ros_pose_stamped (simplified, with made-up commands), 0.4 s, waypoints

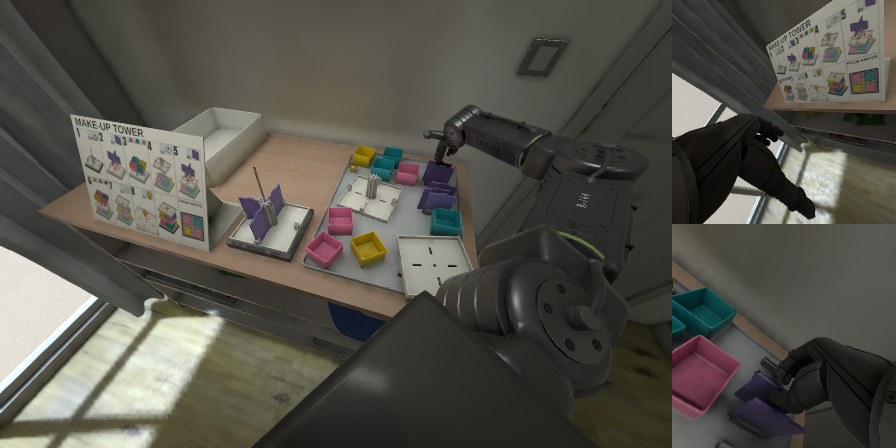R 423 -731 94, 3 -4 -100, 51 -86 5, 14, tips 13 26 104, 20 53 105, 5 53 105, -8 34 56, -18 33 50. L 503 263 248, 0 0 -100, -100 0 0, 81, tips 13 10 103, 18 -89 104, 3 -90 105, -11 -90 102, -24 -88 86. Base. Head -38 49. Camera 114 -49 526, 52 -40 -76, -61 -79 0
right_pose: {position: {x: 0.4228, y: -0.7306, z: 0.0938}, orientation: {x: 0.964, y: 0.263, z: 0.010, w: 0.025}}
right_gripper: {position: 0.0141}
right_thumb: {thumb_x: 0.0127, thumb_y: 0.0260, thumb_z: 0.1042}
right_index: {index_x: 0.0197, index_y: 0.0528, index_z: 0.1049}
right_middle: {middle_x: 0.0052, middle_y: 0.0526, middle_z: 0.1052}
right_ring: {ring_x: -0.0080, ring_y: 0.0338, ring_z: 0.0557}
right_little: {little_x: -0.0176, little_y: 0.0331, little_z: 0.0496}
left_pose: {position: {x: 0.5033, y: 0.2630, z: 0.2480}, orientation: {x: 0.707, y: -0.707, z: -0.001, w: 0.000}}
left_gripper: {position: 0.0806}
left_thumb: {thumb_x: 0.0127, thumb_y: 0.0103, thumb_z: 0.1033}
left_index: {index_x: 0.0178, index_y: -0.0890, index_z: 0.1043}
left_middle: {middle_x: 0.0033, middle_y: -0.0895, middle_z: 0.1053}
left_ring: {ring_x: -0.0106, ring_y: -0.0901, ring_z: 0.1021}
left_little: {little_x: -0.0237, little_y: -0.0879, little_z: 0.0857}
base: {forward: 0.0000, left: 0.0000, turn_left: 0.000}
head: {pan: -0.662, tilt: 0.854}

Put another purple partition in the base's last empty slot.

right_pose: {position: {x: 0.4250, y: -0.7340, z: 0.0856}, orientation: {x: 0.964, y: 0.263, z: 0.010, w: 0.026}}
right_gripper: {position: 0.0147}
right_thumb: {thumb_x: 0.0126, thumb_y: 0.0250, thumb_z: 0.1043}
right_index: {index_x: 0.0197, index_y: 0.0537, index_z: 0.1047}
right_little: {little_x: -0.0178, little_y: 0.0331, little_z: 0.0491}
left_pose: {position: {x: 0.5034, y: 0.2637, z: 0.2478}, orientation: {x: 0.707, y: -0.707, z: -0.001, w: 0.000}}
base: {forward: 0.0005, left: 0.0003, turn_left: 0.000}
head: {pan: -0.660, tilt: 0.853}
